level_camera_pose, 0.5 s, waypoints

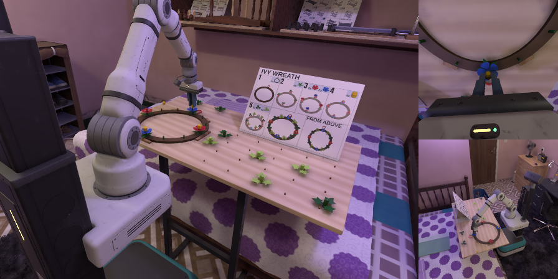R -66 427 1166, 8 99 13, -84 0 54, 14. Base. Camera 506, 2 47 88, 100 -4 0
R483607541508599513416500554014 B500500500

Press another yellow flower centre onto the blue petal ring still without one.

R483610541508599513416500554007
